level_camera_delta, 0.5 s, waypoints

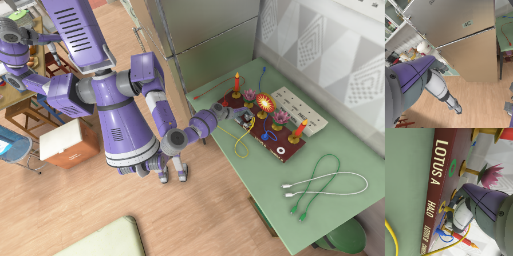R 177 870 505, 71 42 -57, 56 17 81, 1, tips 16 35 105, 18 58 108, 6 45 63, -10 43 56. L -713 495 771, 0 100 0, -51 0 -86, 96, tips 15 12 123, 21 -106 124, 4 -106 125, -13 -107 122. Base. Camera 924, -14 85 50, 99 17 0

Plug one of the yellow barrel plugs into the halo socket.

R499506499500500500499t504511495i503486491m500500500r500500500 L500500500 B500500500
